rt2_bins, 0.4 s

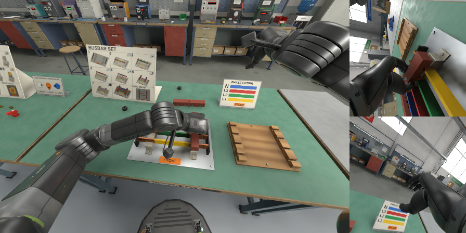R 533 -303 323, 63 -10 -77, 72 -31 63, 53, tips 15 13 125, 21 81 125, 4 81 125, -13 81 122, -28 83 109. L 416 -115 70, 55 -12 -82, 18 98 -2, 24, tips 15 -28 124, 24 -67 125, 6 -68 125, -10 -43 56, -22 -42 51. Base. Camera 118 -7 481, 68 -4 -74, -6 -100 0

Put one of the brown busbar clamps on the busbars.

0 128 128 128 128 128 128 113 128 128 128 128 128 128 128 128 128 128 128 128 128 128 128 128 128 127 128 128 126 214 126 146 135 130 119 130 129 118 132 128 128 128 128 128 128 128 128 128
